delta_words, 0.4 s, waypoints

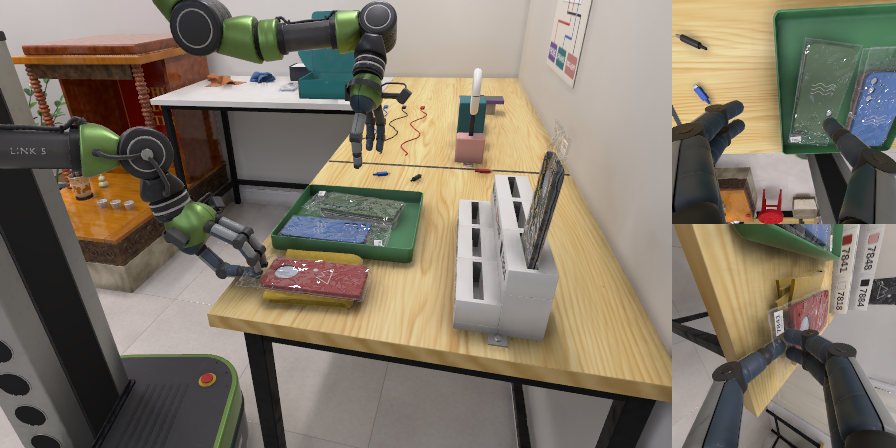R -143 378 569, 81 55 -21, 53 -84 -14, 0, tips 0 -7 145, 12 8 146, -12 8 146. L 52 290 849, 0 100 0, -38 0 -93, 87, tips 0 53 145, 12 -52 147, -12 -52 147. Base. Camera 1203, -2 47 88, 100 4 0

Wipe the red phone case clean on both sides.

R right 3 down 3 away 37 tipleft 1t500527483i500477488m500476488 L right 1 down 1 near 1 tipaway 0t500500500i500500500m500500500 B500500500
